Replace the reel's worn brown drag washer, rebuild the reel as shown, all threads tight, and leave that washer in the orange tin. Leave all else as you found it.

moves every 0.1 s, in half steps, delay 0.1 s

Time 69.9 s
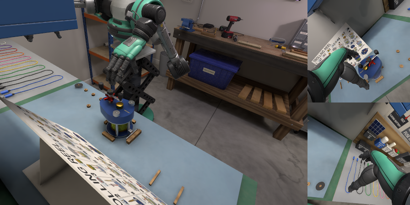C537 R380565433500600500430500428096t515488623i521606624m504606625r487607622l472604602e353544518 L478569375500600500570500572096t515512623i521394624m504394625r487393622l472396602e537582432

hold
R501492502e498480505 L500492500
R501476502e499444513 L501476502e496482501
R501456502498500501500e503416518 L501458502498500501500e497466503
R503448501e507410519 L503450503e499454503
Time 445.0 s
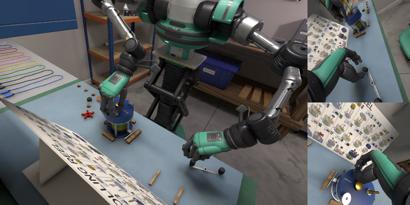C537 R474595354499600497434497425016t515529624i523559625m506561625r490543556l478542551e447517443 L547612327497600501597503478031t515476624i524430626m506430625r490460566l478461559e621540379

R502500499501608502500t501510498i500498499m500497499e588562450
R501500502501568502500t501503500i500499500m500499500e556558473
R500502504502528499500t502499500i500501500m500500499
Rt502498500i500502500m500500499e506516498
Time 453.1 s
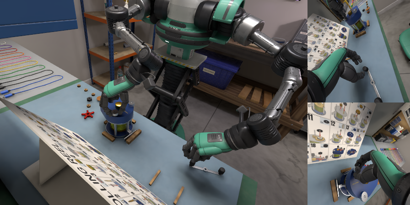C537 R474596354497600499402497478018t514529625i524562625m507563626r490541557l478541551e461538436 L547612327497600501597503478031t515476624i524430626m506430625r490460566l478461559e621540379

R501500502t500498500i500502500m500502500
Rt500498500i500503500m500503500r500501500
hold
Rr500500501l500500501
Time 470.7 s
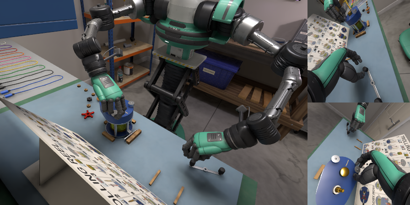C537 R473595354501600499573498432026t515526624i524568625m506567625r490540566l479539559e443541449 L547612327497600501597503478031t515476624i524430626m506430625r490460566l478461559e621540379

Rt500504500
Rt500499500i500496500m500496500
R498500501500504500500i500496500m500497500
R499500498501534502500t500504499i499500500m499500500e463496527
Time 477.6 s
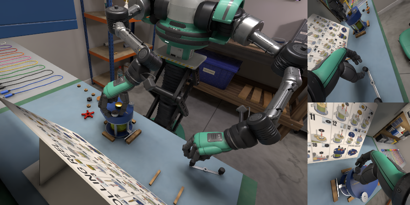C537 R474596353498600499405498470026t515526624i524567626m507567625r490540564l478540556e460538437 L547612327497600501597503478031t515476624i524430626m506430625r490460566l478461559e621540379

R497494503500388500500e409482564
R499496503500386500500
R501500502499386498500l501500501e437492557
R500500500499396498500e455482544
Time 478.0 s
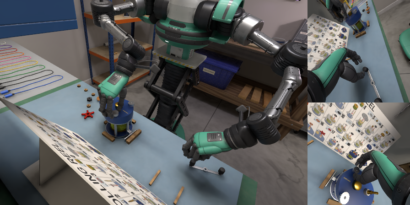C537 R474595354498600498455498411026t515526624i524567626m507567625r490540565l478540558e441535449 L547612327497600501597503478031t515476624i524430626m506430625r490460566l478461559e621540379

R497498499499410498500
R497496499499418498500l500499501
R500500500499422496500
R498500501499424496500
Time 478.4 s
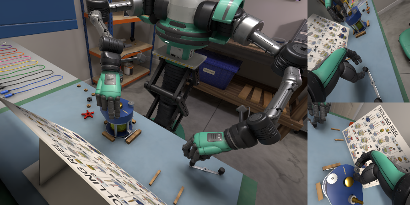C537 R474595354499600498523498403026t515526624i524567626m507567625r490540566l479539559e435534455 L547612327497600501597503478031t515476624i524430626m506430625r490460566l478461559e621540379

R500502500501424497500
R499504498501420497500
R499506498499414498500
R503504501497422499500t500504500i500494500m500495500
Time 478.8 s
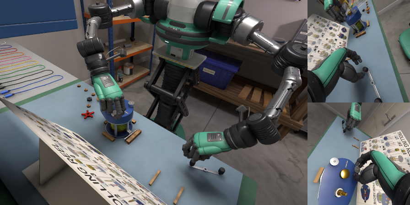C537 R473595354502600499571498430026t515526624i524567626m507567625r490540566l479539559e440540451 L547612327497600501597503478031t515476624i524430626m506430625r490460566l478461559e621540379

R505502502499456498500t500505500
R501500502500486500500m500495500
Rt500502499m500499499
R497502499501516502500t500507498i499497499m499498499r500500499l500501499
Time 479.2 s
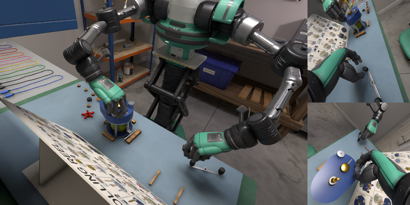C537 R474596354504600499591496459020t515528625i524562626m507563626r490540566l479539559e450541443 L547612327497600501597503478031t515476624i524430626m506430625r490460566l478461559e621540379

R497502497501552504500t501511497i499495498m499495498r500500497l501500497e449494540
R497500499499580503500t501512497m499495498l501501497
R498500501498586501500t501512497i499494498m500494498r500500497
R500498500497580499500r500500497l500500498
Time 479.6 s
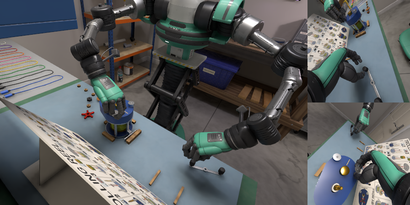C537 R474596354501600499574499432016t515530624i524561625m506562625r490540563l479539557e441540450 L547612327497600501597503478031t515476624i524430626m506430625r490460566l478461559e621540379

R500500500498576501500i499493498l500500498
R500500500500578500500r500500497l500500498e489488511
R500500500499580498500
R499500498497586499500i498494498r500501497l500501498
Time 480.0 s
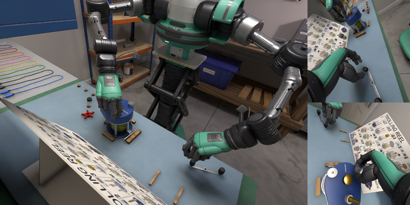C537 R474596354500600498525498403015t514531624i524560625m506562625r491540560l479540554e435535455 L547612327497600501597503478031t515476624i524430626m506430625r490460566l478461559e621540379

R499500498498598501500
R499500498501608502500
R499500498501614502500t503511497r499501499l500501498
R497498499501616502500e582510435
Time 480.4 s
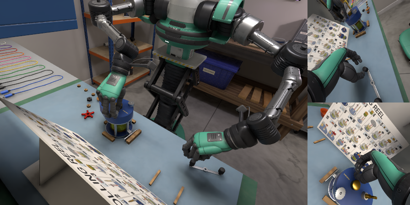C537 R474596354499600498457498410016t514531624i524560625m506562625r491541557l479541552e441537450 L547612327497600501597503478031t515476624i524430626m506430625r490460566l478461559e621540379

R498498501501616502500
R498500501501604502500t502508498i499496499m500496498
R501500502501562502500t500503500i500499500m500499500
R501498502501512502500t500500499i500501500m500501500l500500501
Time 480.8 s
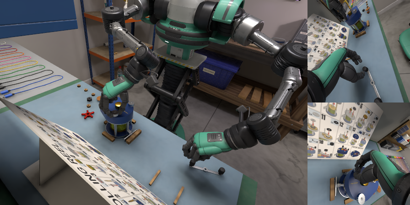C537 R474596353498600498408497462016t515530624i524560625m506562625r490542557l478541551e459540437 L547612327497600501597503478031t515476624i524430626m506430625r490460566l478461559e621540379

R498496501502454499500t500499500i500502500m500501500e454488520
R498492501502410499500t500498500i500502500m500502500
R499492503500390500500t500498500i500503500m500503500e403482560
R499496503500386500500t500498500i500503500e412486565
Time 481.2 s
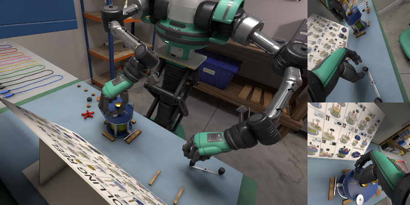C537 R474596353498600499415497447021t514527624i524562625m506564625r490542557l478542552e453538441 L547612327497600501597503478031t515476624i524430626m506430625r490460566l478461559e621540379

R499498503502386499500
R501500502501388497500i500502500m500501500r500500502l500499501e445488552
R500498500499400498500t501500500i500502500m500501500l501498503
R498498501499414498500i500502500r500499506l500499502e480490521
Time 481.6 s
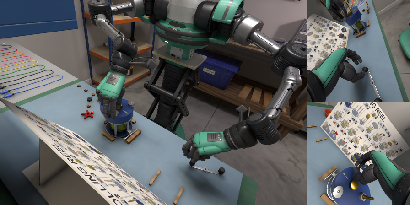C537 R474595354499600498482498402025t514526624i524565625m506567626r490542557l478541552e437536453 L547612327497600501597503478031t515476624i524430626m506430625r490460566l478461559e621540379

R500500500500420496500r500499504l501499506
R499498498499422496500r500500504
R499500498499422496500r500500502
R500502500499420498500r500500502
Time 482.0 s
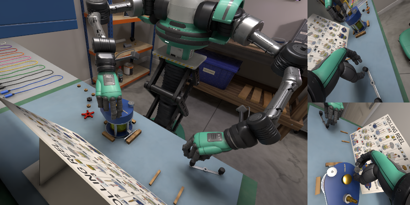C537 R474595354500600498535498406026t515526624i524567625m506567626r490541562l478539557e436536455 L547612327497600501597503478031t515476624i524430626m506430625r490460566l478461559e621540379

R502504499501414497500r500500502l500500501
R502506499501412497500t500501500i500499500m500498500r500499502
R504504500499438498500t500505500i500495500m500494500
R503500501497474499500
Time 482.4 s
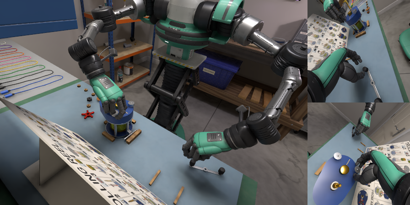C537 R473596354502600499582498443026t515526624i524567625m506567626r490541565l478539559e446542446 L547612327497600501597503478031t515476624i524430626m506430625r490460566l478461559e621540379

Ri500495500
R498502501500502500500t500503499i500500499m500499499
R497502499501532502500t500507498i499499499m500497498r500501498l501500498e467496526
R499502498501570504500t501511497i499497499m500494497r500500497
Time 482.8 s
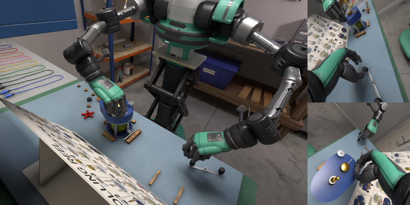C537 R474596354503600498591496460019t515528625i524562625m506563626r490540566l478539560e450542443 L547612327497600501597503478031t515476624i524430626m506430625r490460566l478461559e621540379

R498500501501586502500t501511497i499496499r500500497l501500497
R501500502497584499500t501511497i499494498m500495498r500500497
R501500502497578499500r500500497l501500498
R503500501499578498500t502510497r500500497l500500498e481482516
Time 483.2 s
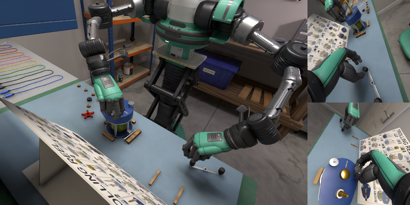C537 R474596354501600498556498417016t514531624i523562625m506561625r490540563l479539556e438539453 L547612327497600501597503478031t515476624i524430626m506430625r490460566l478461559e621540379

R502500499500580500500r500500497l500500498e495500504
R500500500500584500500
R500500500498594501500t504510498r500501497l500501498
R499498498498606501500
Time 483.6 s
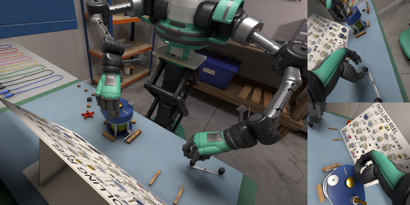C537 R474596354500600498510498400016t514531623i523562624m506561625r490540560l479539554e436537455 L547612327497600501597503478031t515476624i524430626m506430625r490460566l478461559e621540379

R501498497500614500500e560508444
R501500497501616502500r500501499l500501498
R502500499501616502500
R500500500501614502500i499495499m500496499e606508437
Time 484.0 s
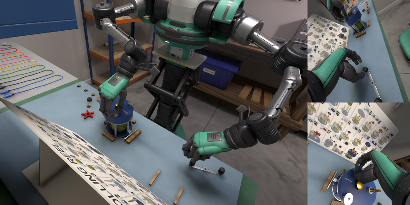C537 R474596354499600498437498422016t514530624i523562624m506561625r490541557l478540552e447539445 L547612327497600501597503478031t515476624i524430626m506430625r490460566l478461559e621540379

R501500502503582501500t502505499i500498500m500498500l500500501
R501500502503536501500t501500500i500501500m500500499r500499500
Rt501499500m500501499
Rt501498500i500502499m500501499
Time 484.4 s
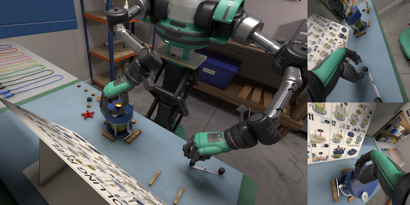C537 R474596353498600499403497478017t513530624i524562625m506562625r490542557l478541551e462540436 L547612327497600501597503478031t515476624i524430626m506430625r490460566l478461559e621540379

Rt501497500i500502500m500502500
Ri500502500
R502500499
R500498500501468502500t500498500i500499500
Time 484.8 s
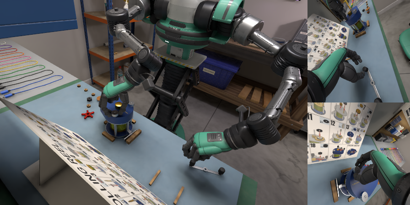C537 R473596354497600499402497479022t514527624i524565624m506564624r490541557l478541552e462540436 L547612327497600501597503478031t515476624i524430626m506430625r490460566l478461559e621540379

R500494500501424502500i500499500
R498492501500396500500t500499500e402486556
R498494501499388498500t500501500i500501500m500502500r500500501l500499501e407484563
R499498503499386498500t501501500i500502500m500503500r500500502
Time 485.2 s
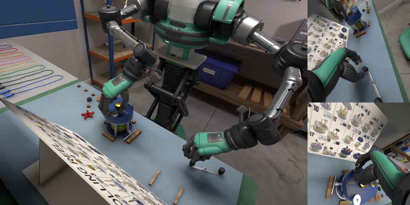C537 R474595353497600499422497437024t514525624i524564624m506564625r490541557l478541552e450539443 L547612327497600501597503478031t515476624i524430626m506430625r490460566l478461559e621540379

R499498503499386498500i500503501r500501505l501498503
R501500502499396498500r500500504l501499505e457484543
R500498500499410498500m500501501
R497498499499420498500r500500502l500500503
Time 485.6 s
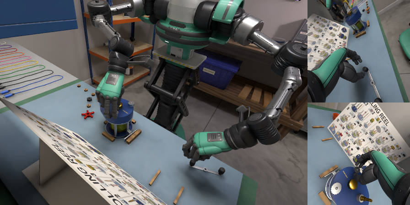C537 R474595354499600497492497400026t515526624i524567625m506567625r490541561l479539555e436537454 L547612327497600501597503478031t515476624i524430626m506430625r490460566l478461559e621540379

R497500499501422497500r500500502
R497500499501422497500l500500502
R500502500499422498500r500500502
R500504500499416498500
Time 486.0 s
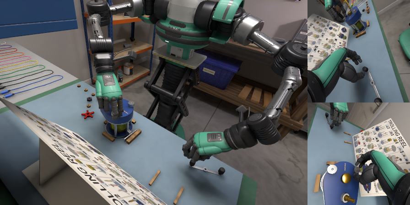C537 R474595354500600498549498413026t515526624i524567625m506568626r490541564l478539559e437538455 L547612327497600501597503478031t515476624i524430626m506430625r490460566l478461559e621540379

R500506500501408497500r500500502
R503504501499426498500t500504501i500495500m500494500
R504502500499462498500
Rt500504500i500495500m500494500
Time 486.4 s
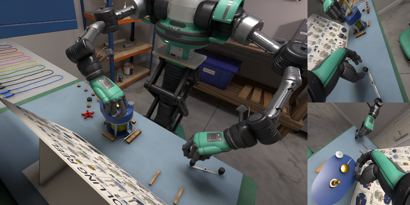C537 R474596354503600498589497455024t515527624i524566626m506566626r490541566l478539560e448542445 L547612327497600501597503478031t515476624i524430626m506430625r490460566l478461559e621540379

Rt500503499i500499500m500499499
R497504499501520502500t500508498i500498499m500498498r500500498l501500499e475498518
R497504499501554502500t501512496i499496498m500495497r500500497l501500497
R498502501499576503500t501513496
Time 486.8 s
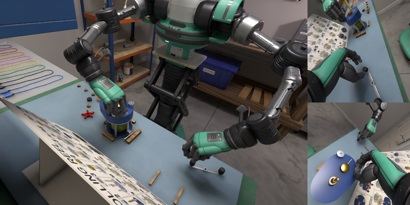C537 R474596354503600498591496458019t515528625i524562625m506563625r490541566l478539560e448541445 L547612327497600501597503478031t515476624i524430626m506430625r490460566l478461559e621540379

R500500500498582501500t502512497i499494498m499495498r500500497l501500497
R500500500497582499500r499500497e459466533
R500500500497580499500l500500498e474468521
R500500500498578501500t503511497r500500497l500500498
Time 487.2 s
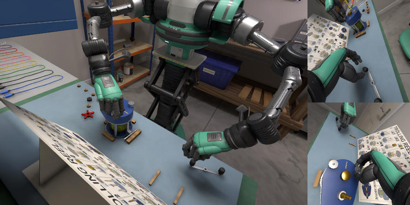C537 R474596354501600498550497414016t514531624i524562625m506561624r490541562l479539556e437538454 L547612327497600501597503478031t515476624i524430626m506430625r490460566l478461559e621540379

R501500497500580500500
R499500498500582500500r500501497l500501498
R499500498498584501500
R501500497498586501500
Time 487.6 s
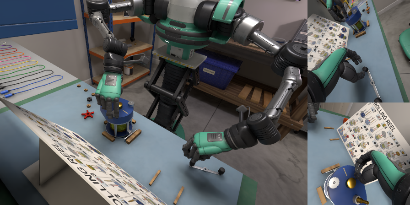C537 R474596354500600497495497400016t514531624i524562625m506561624r490541559l479540553e436535454 L547612327497600501597503478031t515476624i524430626m506430625r490460566l478461559e621540379

R499500498500586500500i498494498m500496499r500501498l500501498
R499500498501586502500e556506450
R499500498501586502500
R502500499501586502500t507512497r499501499l500501500
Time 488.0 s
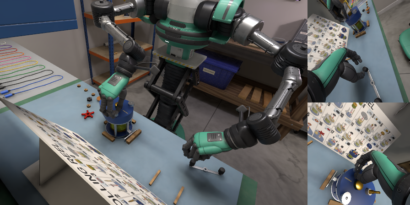C537 R474596354498600497437497422016t512530624i523561624m506561624r490542556l478541551e445537446 L547612327497600501597503478031t515476624i524430626m506430625r490460566l478461559e621540379

R500500500502588499500
R500500500502580499500e582504457
R503500501503548501500
Rt509513497
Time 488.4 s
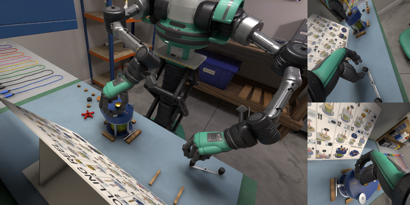C537 R473596353497600499404497472016t512530624i523561624m506561625r489543556l478542551e460539437 L547612327497600501597503478031t515476624i524430626m506430625r490460566l478461559e621540379

hold
R500500500
Rt506508498i499496499m500497499
Rt501503500i500499500m500499500
